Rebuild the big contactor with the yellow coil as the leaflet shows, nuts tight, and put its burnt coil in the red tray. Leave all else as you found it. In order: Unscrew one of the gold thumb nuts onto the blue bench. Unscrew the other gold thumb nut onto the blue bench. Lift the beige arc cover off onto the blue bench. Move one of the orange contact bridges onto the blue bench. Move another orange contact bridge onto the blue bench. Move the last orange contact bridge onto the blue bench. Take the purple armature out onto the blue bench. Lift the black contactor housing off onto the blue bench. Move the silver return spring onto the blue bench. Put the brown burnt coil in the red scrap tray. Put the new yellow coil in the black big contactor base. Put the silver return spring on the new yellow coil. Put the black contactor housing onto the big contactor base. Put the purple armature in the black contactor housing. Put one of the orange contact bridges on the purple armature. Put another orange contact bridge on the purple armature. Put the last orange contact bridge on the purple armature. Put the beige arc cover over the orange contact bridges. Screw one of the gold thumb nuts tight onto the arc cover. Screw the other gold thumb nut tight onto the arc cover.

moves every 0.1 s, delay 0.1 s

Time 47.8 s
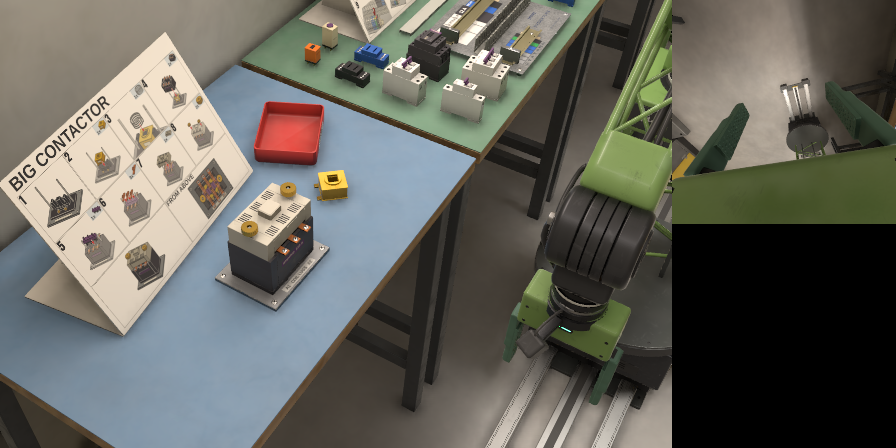C546 R566717396500600500416500554104e620604486

hold
B501500496
B503500487
B506500474
B509500461
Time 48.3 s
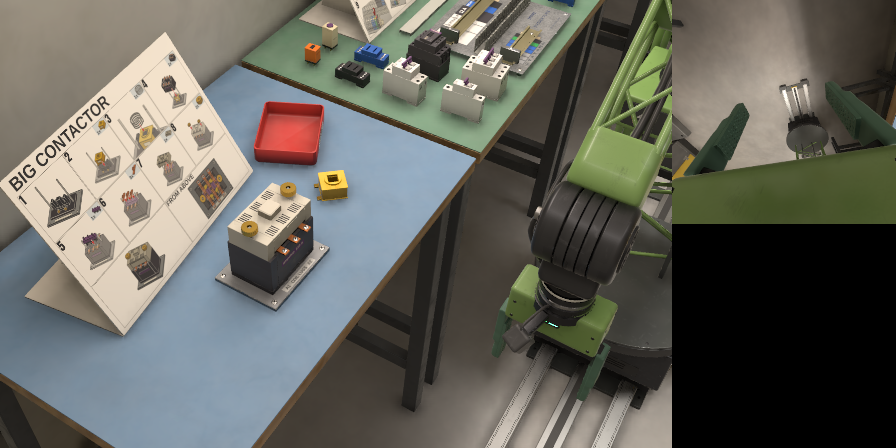C546 R560717399500600500417500556104e618604486

B512501450
B514502441
B516502433
B518503428
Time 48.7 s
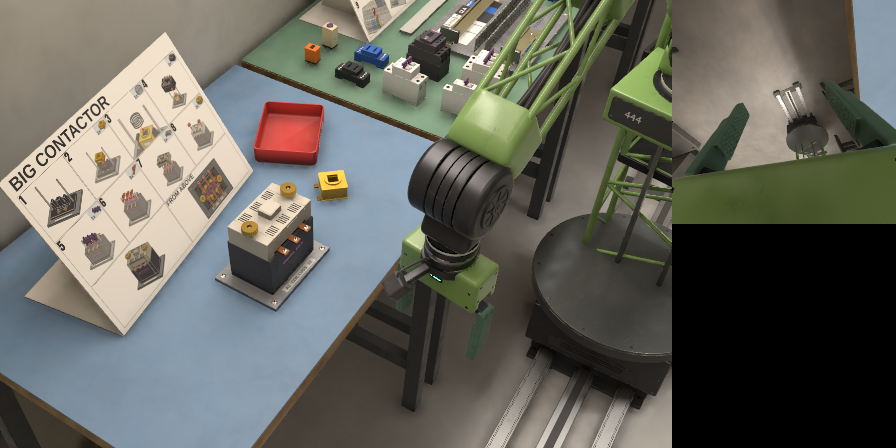C546 R532717414500600500425500567104e600604494

B519504424
B518505424
B517506425
B516506429
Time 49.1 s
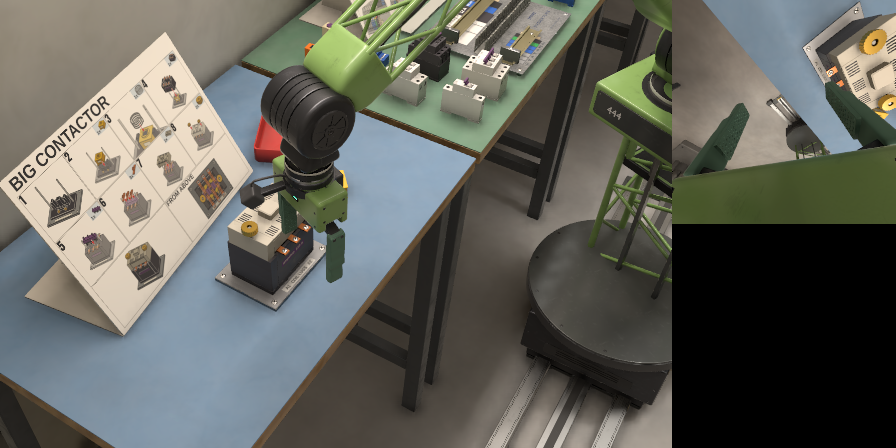C546 R485717453500600500445500583104e573605511

B514507435
B512507443
B509505453
B507504465
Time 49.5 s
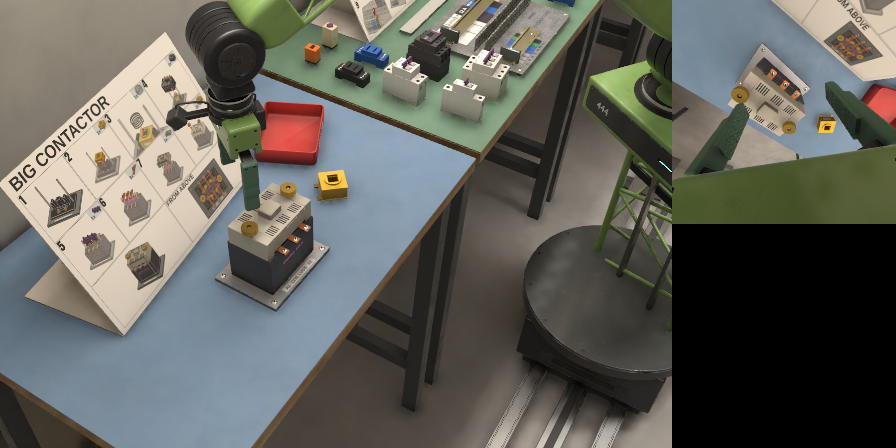C546 R459717488500600500461500592104e555604529

B504503477
hold
hold
hold
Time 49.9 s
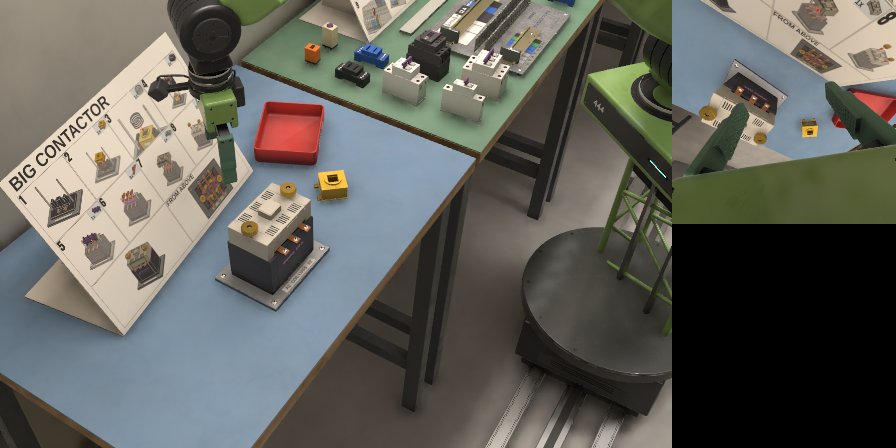C546 R452717499500600500466500594104e550605537

hold
hold
R505499498500510500500
R510499496500521500500
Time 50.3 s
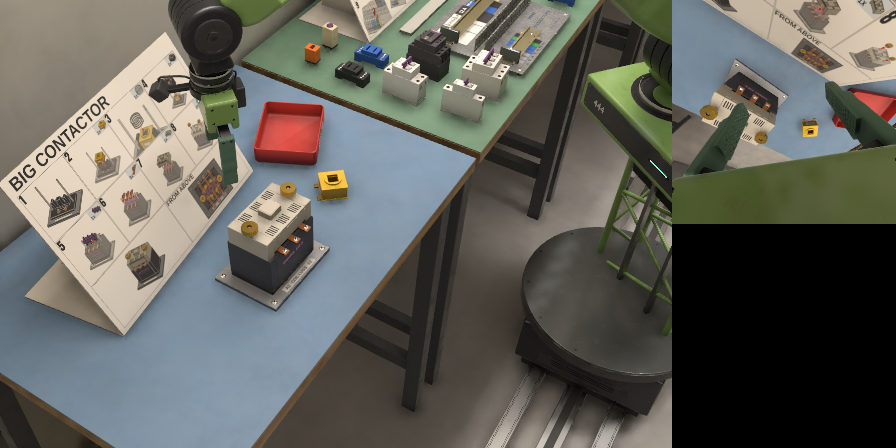C546 R452717499500600500466500594104e550604537

R514498495500531500500
R515498495500537500460
R515498495500539500460
R514499495500540500460
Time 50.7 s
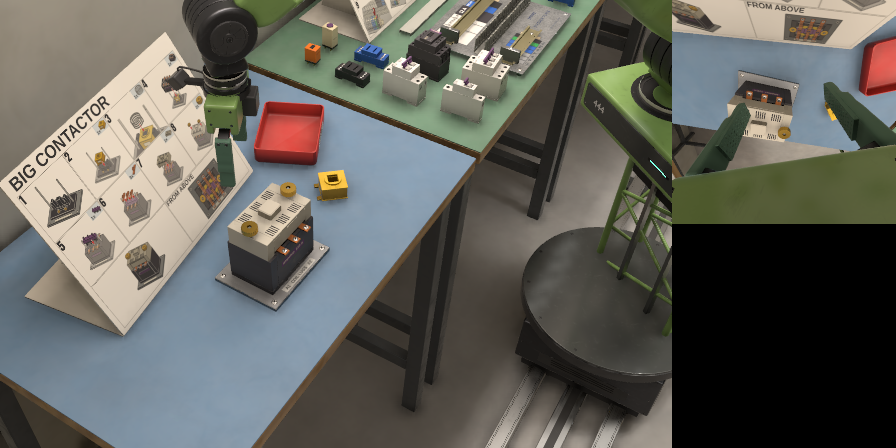C546 R459717497500600500515500599095e553601536

R513500495500540500460
R514499495500540500460
R514499495500540500500
R513500496500540500500
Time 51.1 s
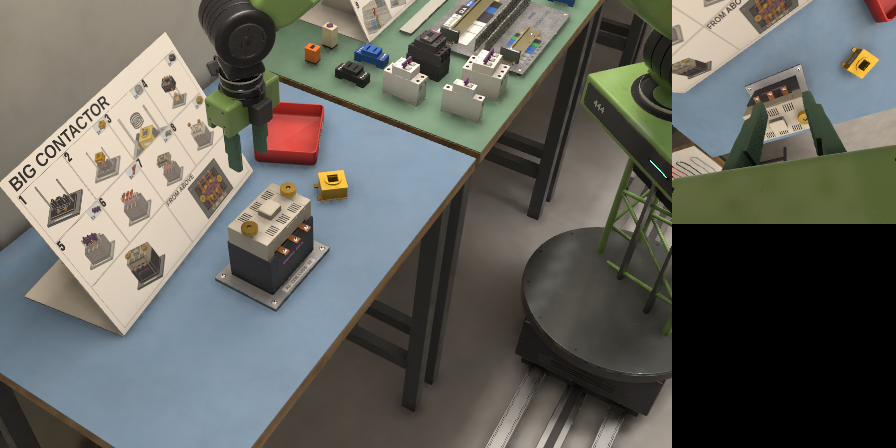C546 R464716495500600500569500573038e557598535

R512501496500540500500
R513501496500540500500
R513501495500540500500
R513501495500540500500
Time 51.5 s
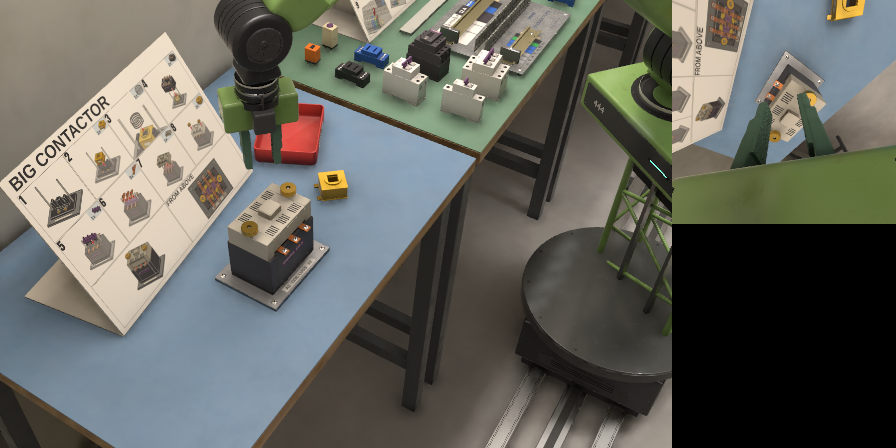C546 R469717493500600500596500529034e561595534

R513502495500540500500
R514503495499540500500
R514506495499540500500
R513508496500539500500
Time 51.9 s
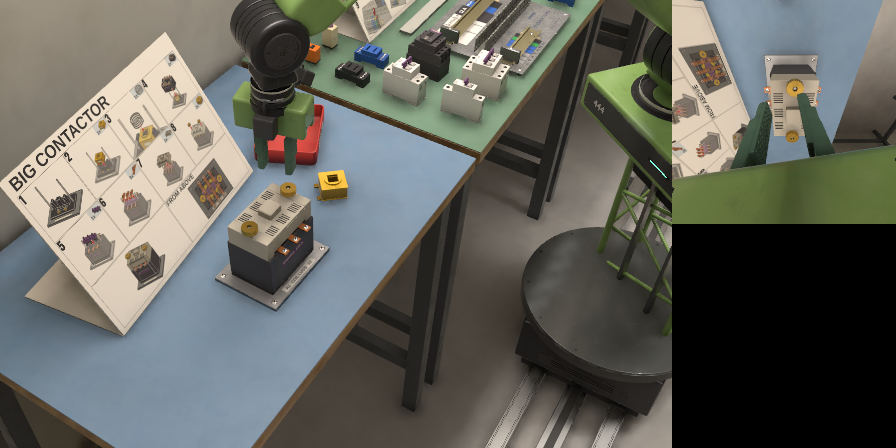C546 R476718490500600500593500463034e564593533

R509509496500533499500
R506510498500525499500
R502511499500514500500
R501511499500505500500
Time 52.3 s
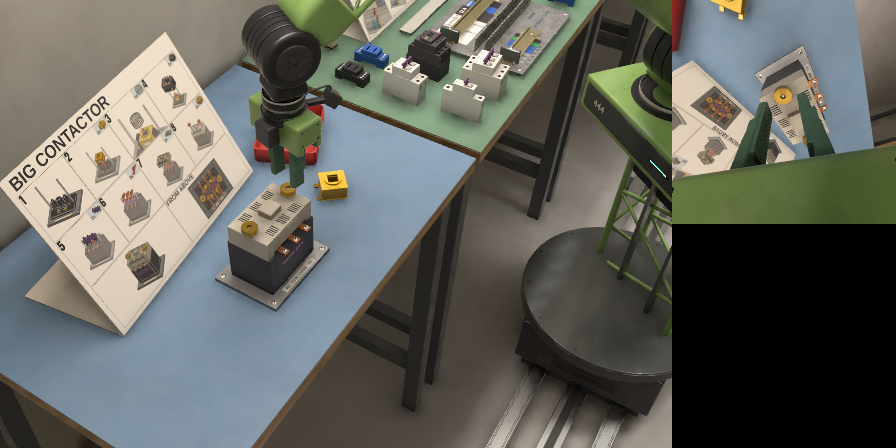C546 R479722489500600500568500426034e565593532

R500507500500501500500
hold
hold
hold
hold
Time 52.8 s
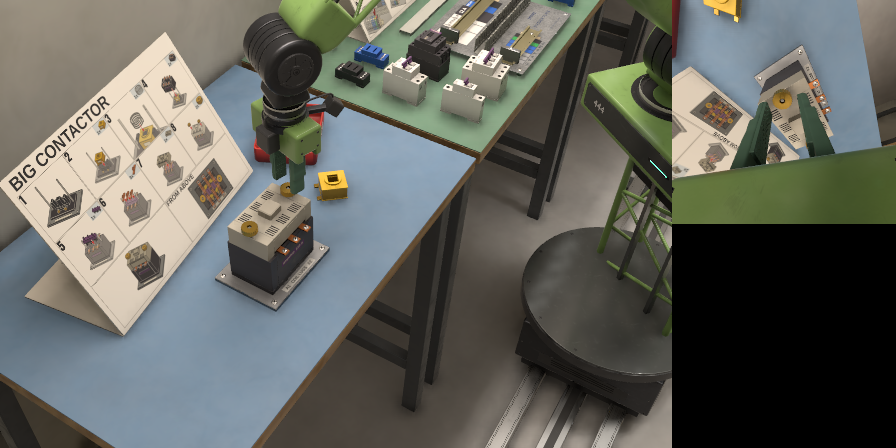C546 R479724489500600500566500425034e564594531

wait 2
R500503501
R499507502
R499510502
R500511500
R500509500
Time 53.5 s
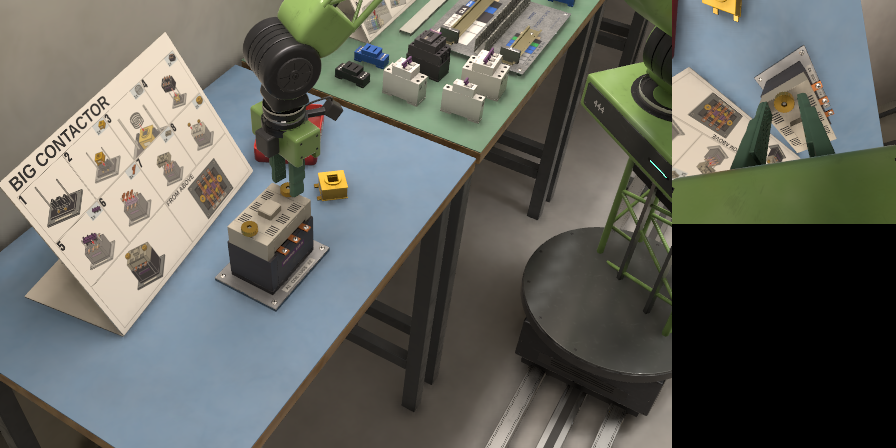C546 R479726490500600500566500425034e563595531

R500507500
R500504500
hold
hold
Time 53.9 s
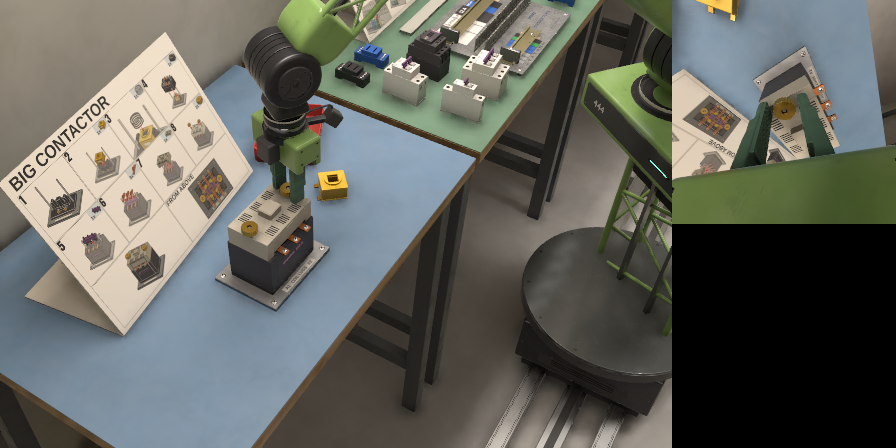C546 R479730490500600500566500425034e561596530

R500500500500501500478
hold
hold
hold
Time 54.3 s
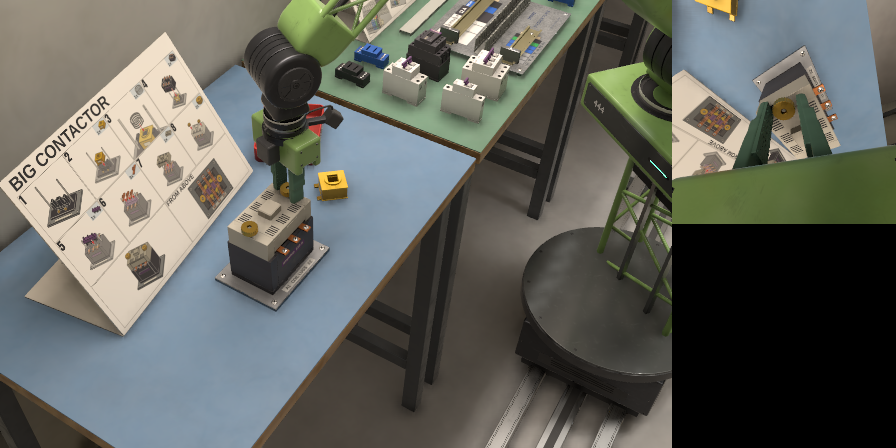C546 R479730490500600500566500425026e561596530

hold
hold
hold
hold
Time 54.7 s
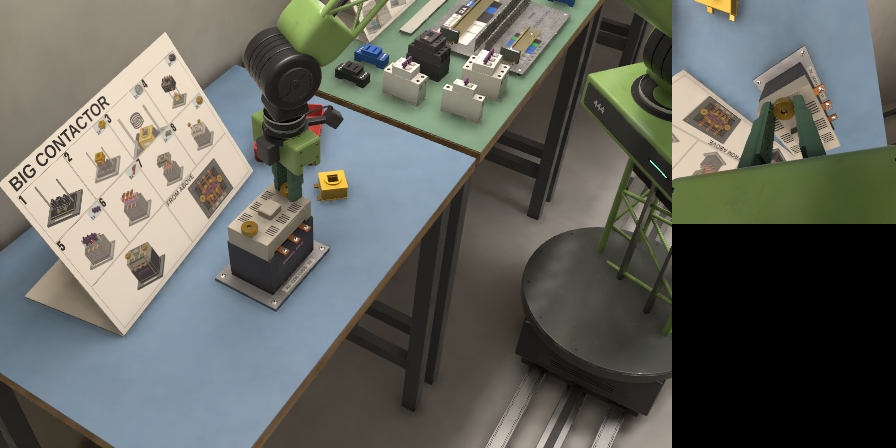C546 R479730490500600500566500424025e561596530

R500499500500483500500
R500499500500466500500
R500499500500459500500
R500499500500459500500
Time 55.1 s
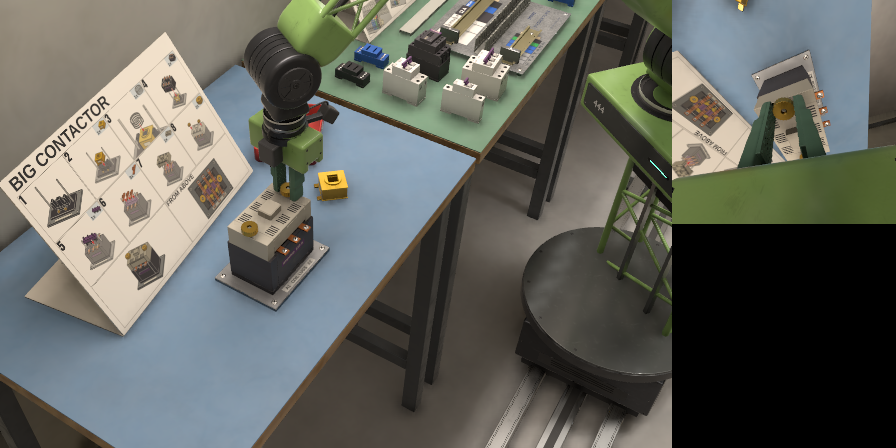C546 R479730490500600500582500443024e561596530

R500499500500459500500
R500499500500459500500
R500499500500460500500
R500499500500460500500
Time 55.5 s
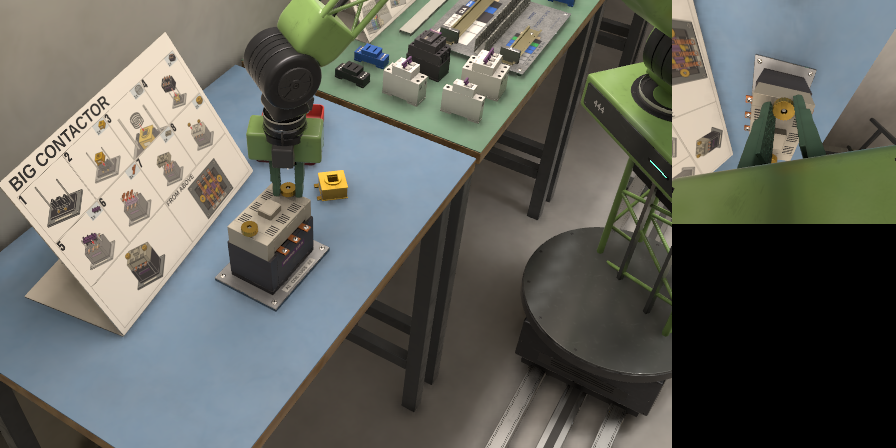C546 R479730490500600500600500500024e561596530

R500499500500459500500
R500499500500459500500
R500499500500459500500
R500499500500459500500
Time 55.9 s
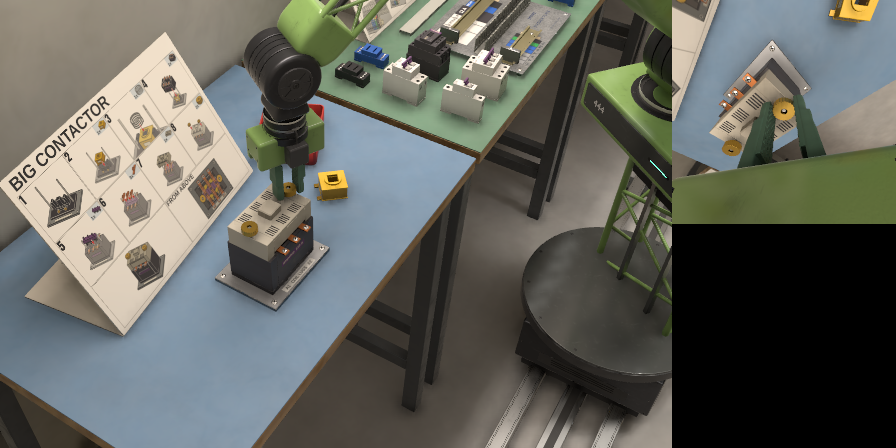C546 R479730490500600500582500557024e561596530

R500499500500459500500
R500499500500460500500
R500499500500460500500
R500499500500459500500
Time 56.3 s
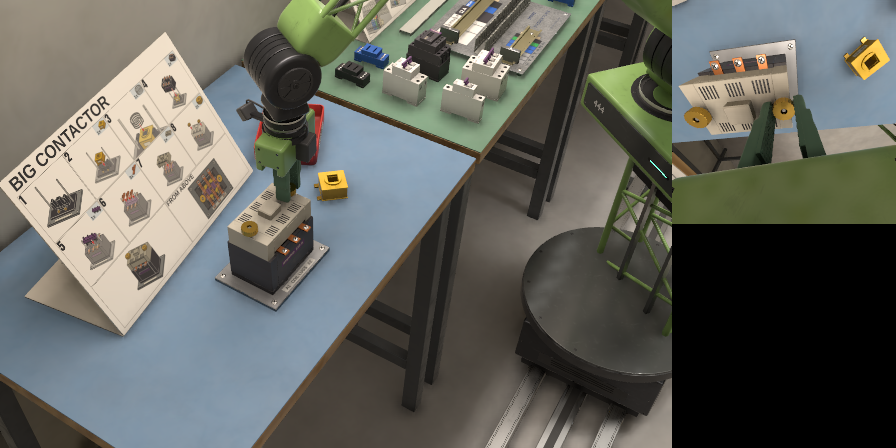C546 R479730490500600500534500594024e561596530

R500499500500459500500
R500499500500459500500
R500499500500459500500
R500499500500459500500
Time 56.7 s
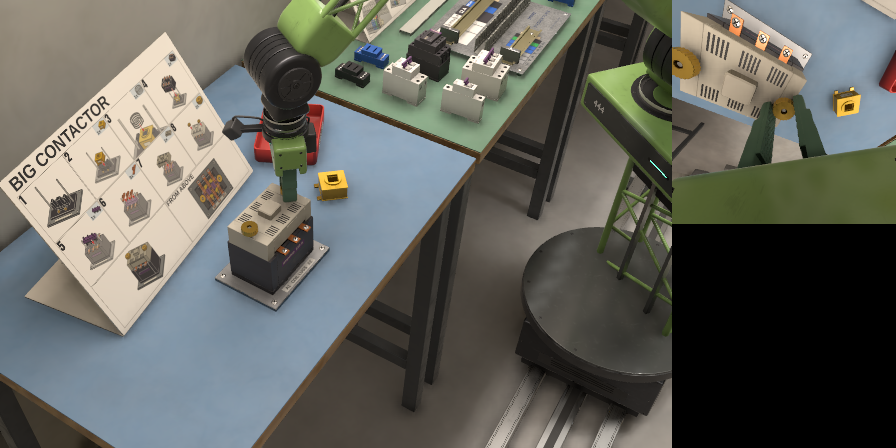C546 R479730490500600500474500597024e561596530

R500499500500460500500
R500499500500460500500
R500499500500459500500
R500499500500459500500
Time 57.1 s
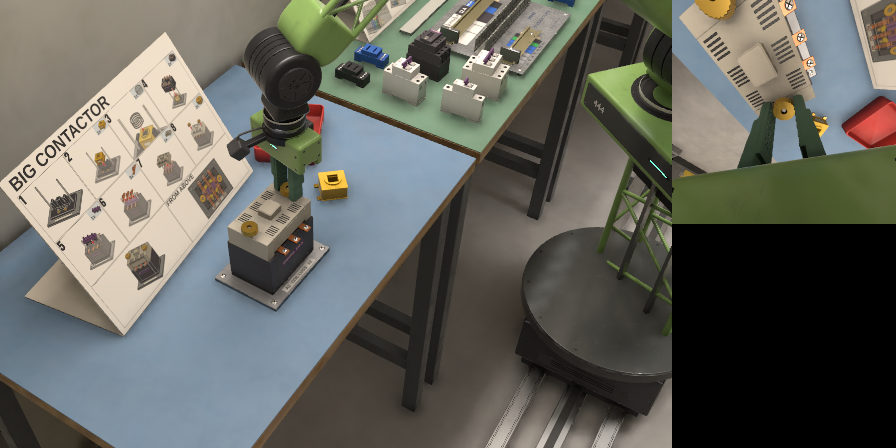C546 R479730490500600500424500565024e561596530

R500499500500459500500
R500499500500459500500
R500499500500459500500
R500499500500460500500
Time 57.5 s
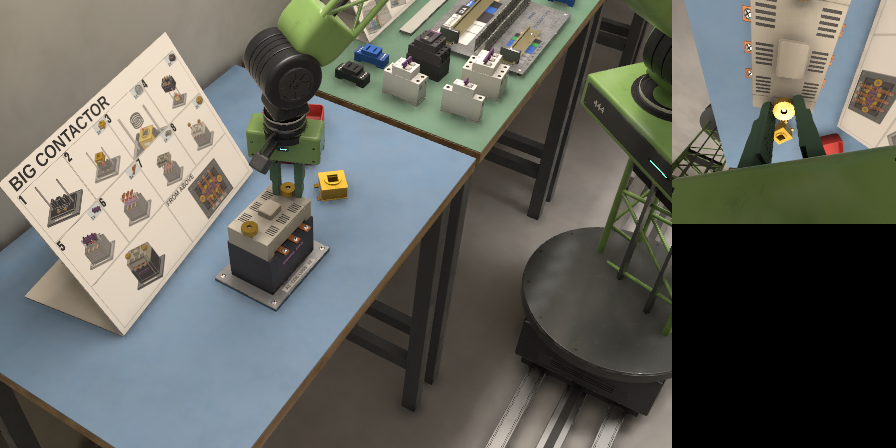C546 R479730490500600500400500509024e561596530

R500499500500460500500
R500499500500459500500
R500499500500459500500
R500499500500459500500
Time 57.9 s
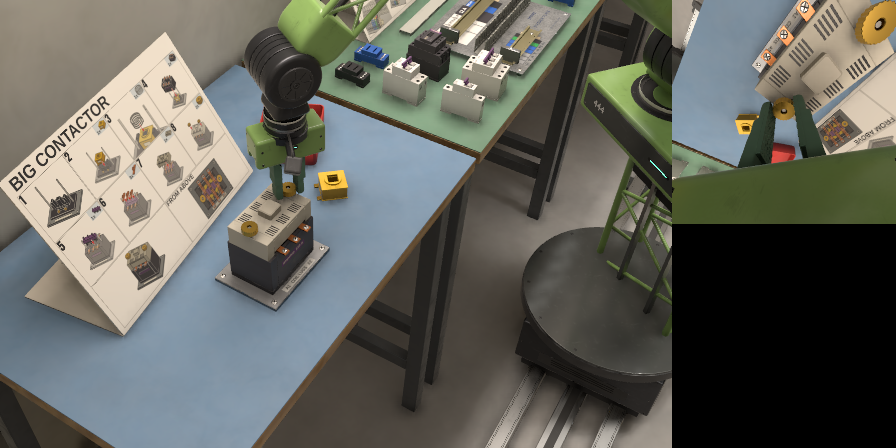C546 R479730490500600500413500451024e561596530

R500499500500459500500
R500499500500460500500
R500499500500460500500
R500499500500459500500
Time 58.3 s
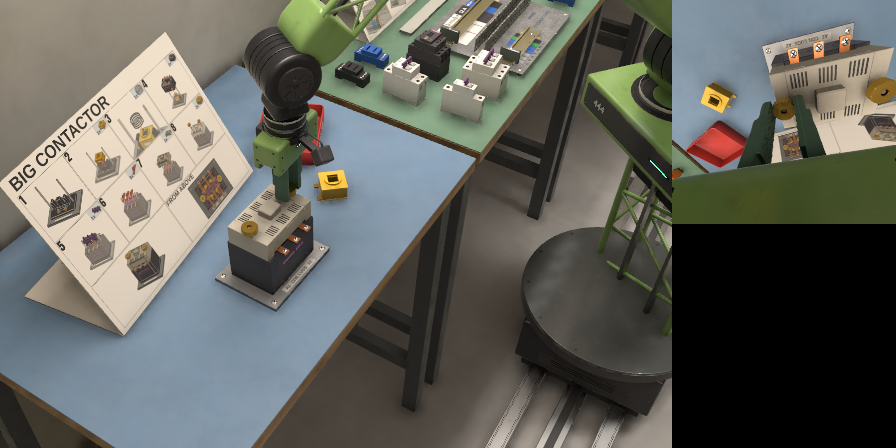C546 R479730490500600500450500413024e561596530

R500499500500459500500
R500499500500469500510
R500499500500500500507
R500500500500528500500
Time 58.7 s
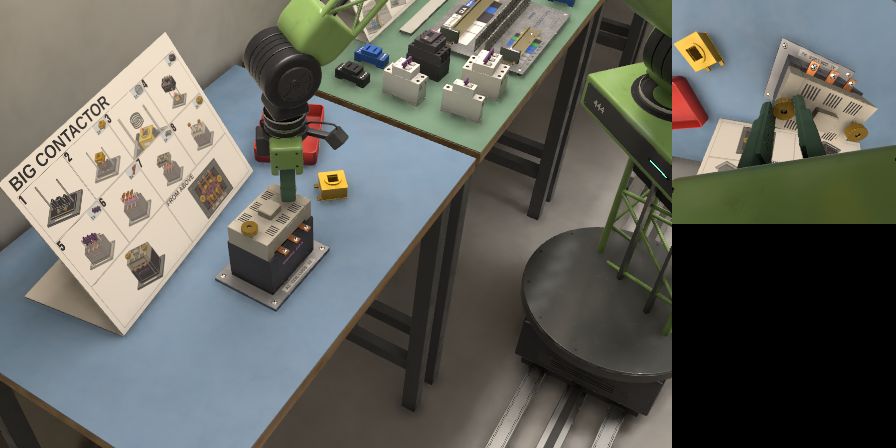C546 R479730490500600500511500401028e561596530

R500501500500540500500
R500500500500542500500
R500500500500541500500
R500500500500541500500
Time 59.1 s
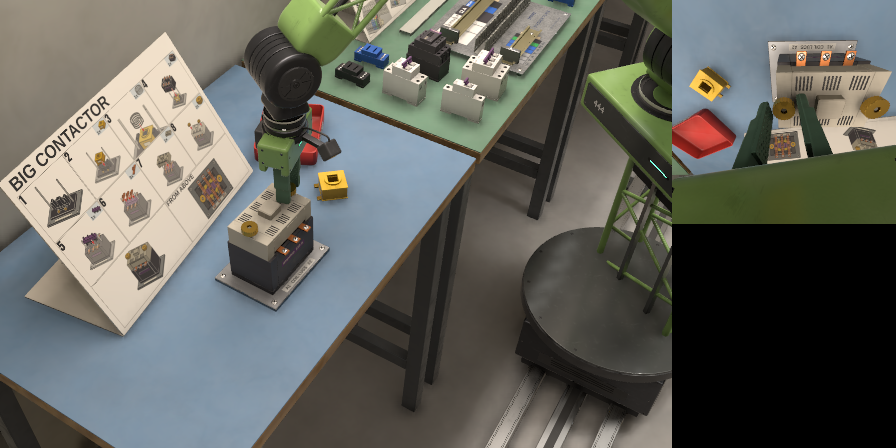C546 R479730490500600500462500408032e561596530

R500500500500541500500
R500500500500541500500
R500500500500541500500
R500500500500541500500
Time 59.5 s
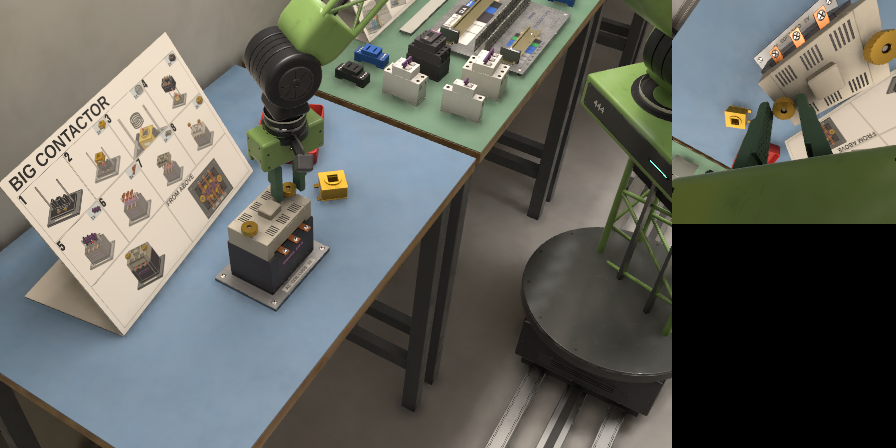C546 R479730490500600500415500447032e562596530

R500500500500542500500
R500500500500542500500
R500500500500541500500
R500500500500541500500
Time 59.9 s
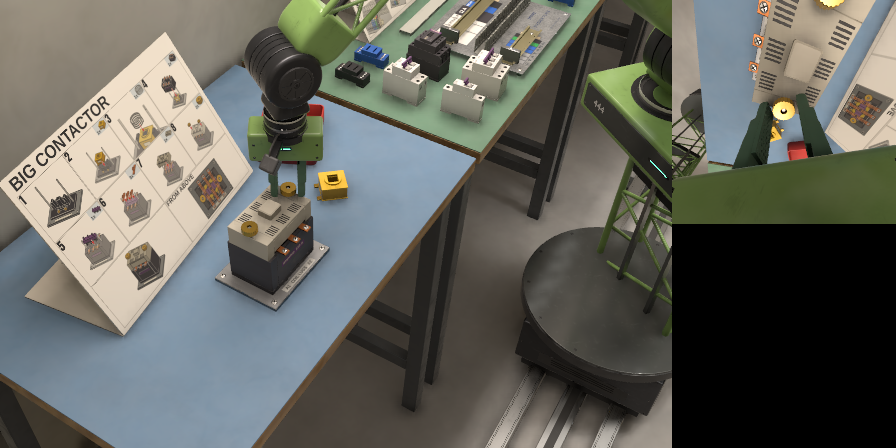C546 R479730490500600500400500506032e562596530

R500500500500541500500
R500500500500541500500
R500500500500541500500
R500500500500541500500
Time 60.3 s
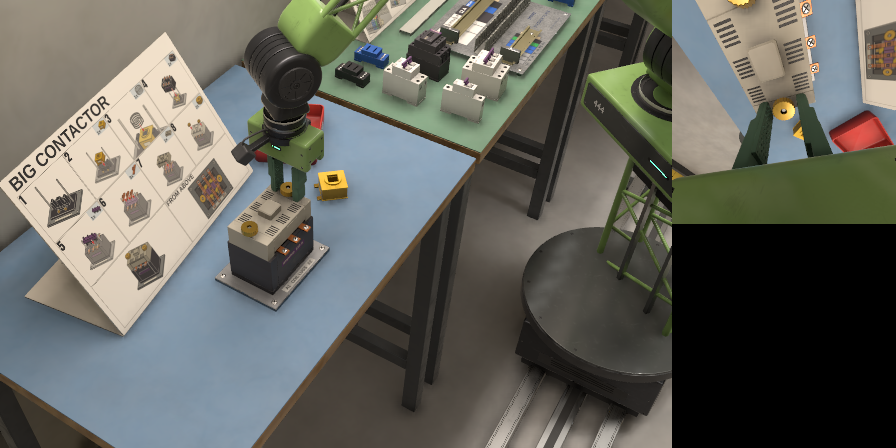C546 R479730490500600500422500562032e562596530

R500500500500541500500
R500500500500541500500
R500500500500541500500
R500500500499541500500
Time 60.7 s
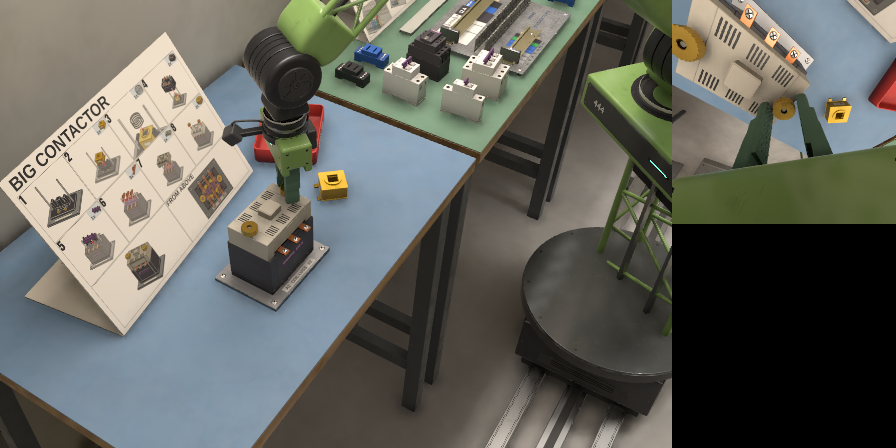C546 R479730490500600501472499596032e561596530

R500500500499542500500
R500500500500542500500
R500500500500541500500
R500500500500541500500
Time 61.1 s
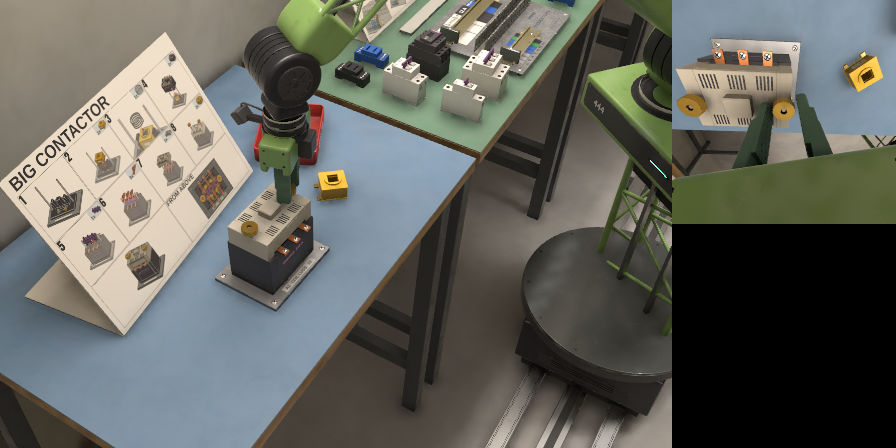C546 R479730490500600500534500594032e561596530

R500499500500541500500
R500500500500541500500
R500500500500541500500
R500500500500541500500
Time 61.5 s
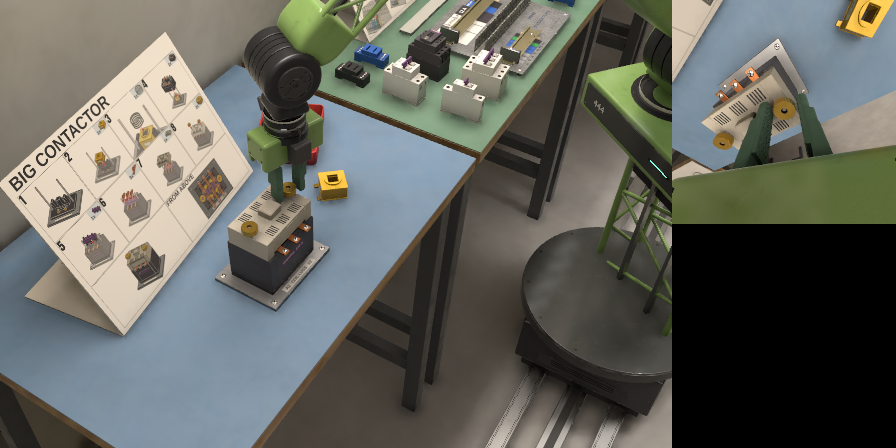C546 R479730490500600500582500558032e561596530

R500500500500541500500
R500500500500541500500
R500500500500541500500
R500500500500526500484
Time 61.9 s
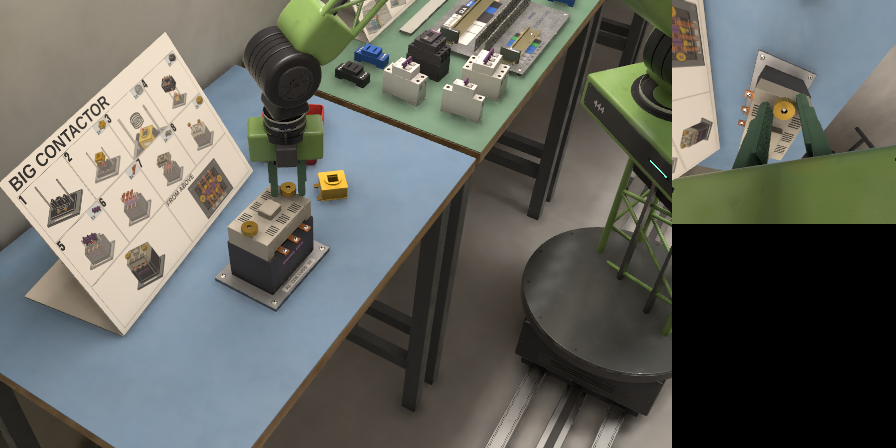C546 R479730490500600500600500500032e561596530

R500500500500494500500
R500500500500469500500
R500500500500459500500
R500500500500458500500
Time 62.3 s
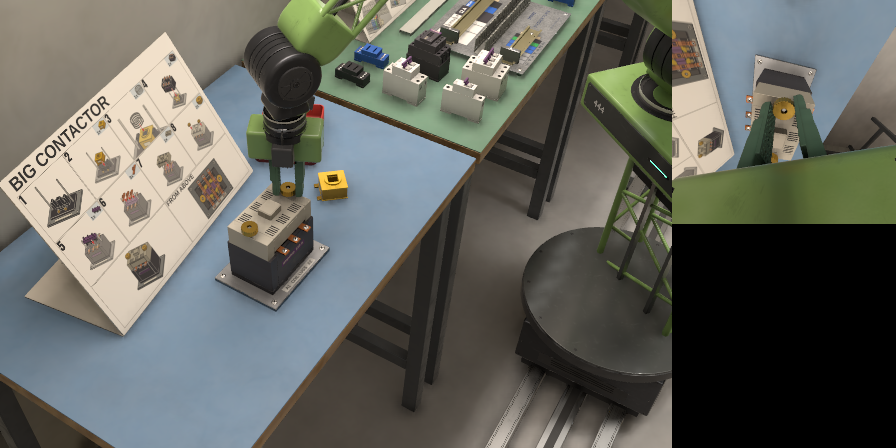C546 R479730490500600500600500499025e561596530

R500500500500458500500
R500500500500459500500
R500500500500459500500
R500500500500459500500
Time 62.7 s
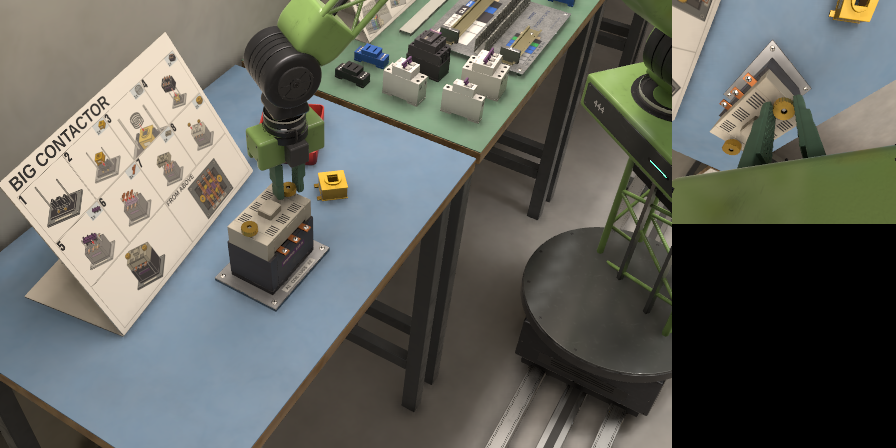C546 R479730490500600500586500551024e561596530

R500500500500459500500
R500500500500459500500
R500500500500458500500
R500500500500458500500
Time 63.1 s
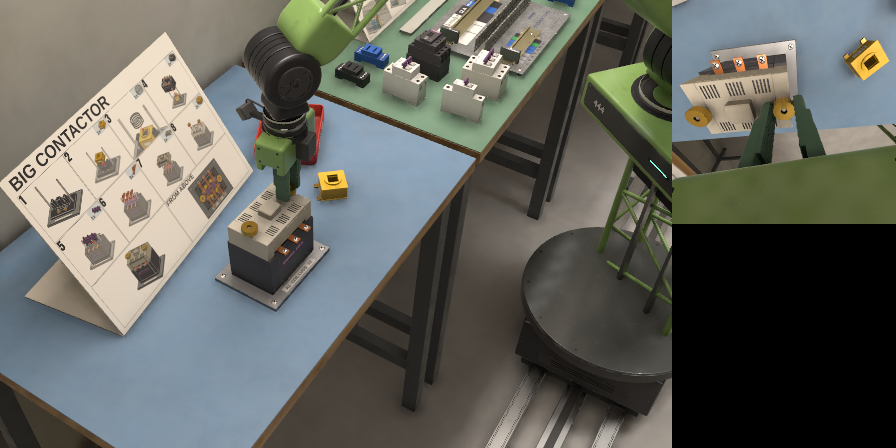C546 R479730490500600500533500594024e561596530

R500500500500459500500
R500500500500459500500
R500500500500459500500
R500500500500459500500
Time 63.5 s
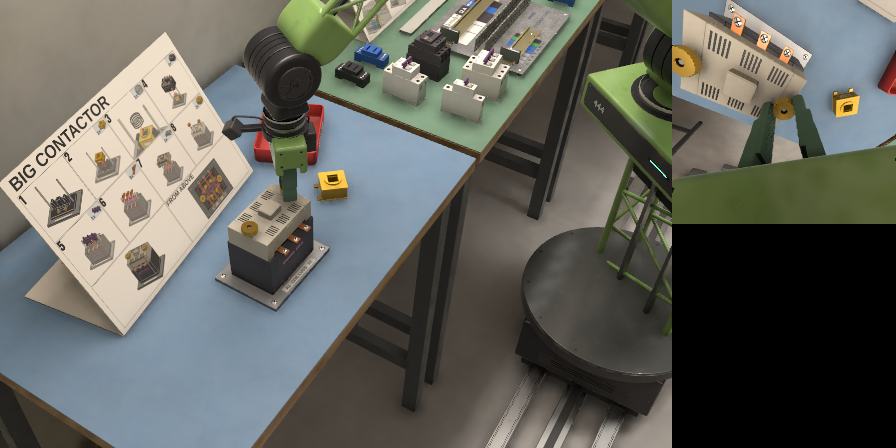C546 R479730490500600500472500596024e561596530

R500500500500459500500
R500500500500458500500
R500500500500458500500
R500500500500459500500
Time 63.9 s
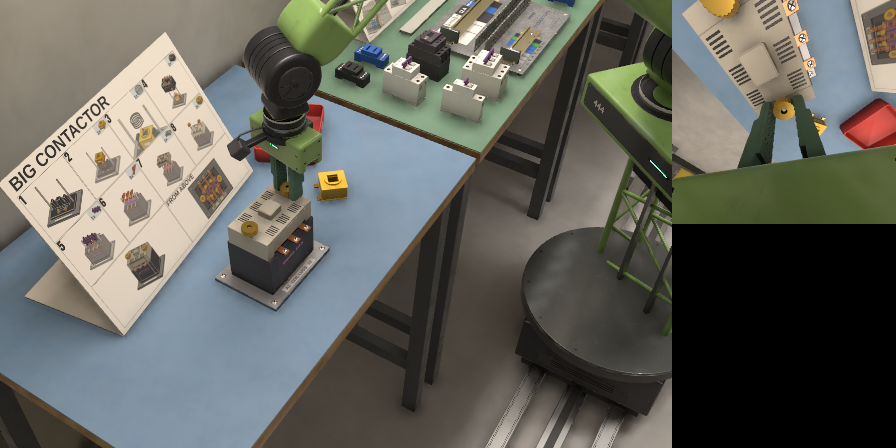C546 R479730490500600500422500562024e561596530

R500500500500459500500
R500500500500459500500
R500500500500459500500
R500500500500459500500
